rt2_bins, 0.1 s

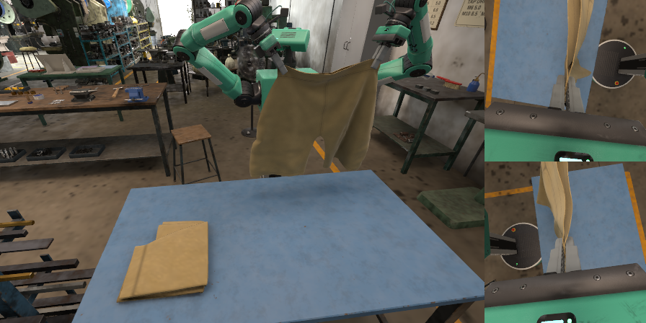R 523 -160 1388, 7 57 -82, 100 0 8, 4. L 522 167 1394, 9 -38 -92, -100 -1 -9, 4. Base. Camera 1361 -388 1564, -84 8 -54, 11 99 -1

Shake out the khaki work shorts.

0 128 128 128 128 128 128 243 128 128 128 128 128 128 243 128 128 128
